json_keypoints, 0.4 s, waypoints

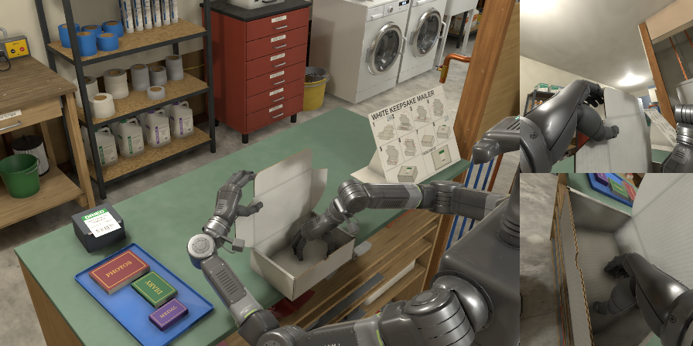R 485 -2 880, -2 -7 -100, 65 76 -7, 67, tips 15 6 124, 22 88 125, 4 88 125, -13 89 122, -28 90 109. L 589 134 1113, 5 -98 -21, -40 18 -90, 58, tips 15 -11 124, 21 -83 125, 4 -83 125, -12 -83 122, -28 -85 109. Base. Camera -196 867 1869, 61 -58 -54, -68 -73 1
{"right": {"points": [487.1, 7.1, 999.9, 456.6, -34.8, 883.2, 513.0, 31.5, 877.3], "thumb": [14.5, 5.5, 124.2], "index": [21.5, 87.7, 125.4], "middle": [4.4, 87.9, 125.3], "ring": [-12.6, 88.8, 121.6], "little": [-27.6, 90.1, 108.8]}, "left": {"points": [583.2, 251.2, 1138.4, 573.6, 141.0, 1077.8, 604.9, 127.3, 1147.4], "thumb": [15.1, -10.8, 124.2], "index": [21.5, -83.2, 125.4], "middle": [3.7, -83.4, 125.4], "ring": [-12.1, -82.8, 121.7], "little": [-27.5, -85.0, 108.8]}, "base": [0.0, 0.0, 0.000]}

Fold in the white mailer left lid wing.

{"right": {"points": [487.7, 9.5, 988.2, 453.2, -37.8, 873.7, 512.8, 32.2, 864.1], "thumb": [14.6, 6.3, 124.2], "index": [22.4, 98.6, 123.5], "ring": [-12.5, 89.1, 121.4], "little": [-27.5, 89.8, 108.7]}, "left": {"points": [543.0, 247.3, 1130.4, 576.2, 141.2, 1071.0, 573.8, 126.2, 1146.7], "index": [21.2, -82.4, 125.4], "middle": [3.7, -83.7, 125.2], "ring": [-12.1, -83.0, 121.7], "little": [-27.6, -85.1, 108.8]}, "base": [0.1, 0.0, 0.000]}
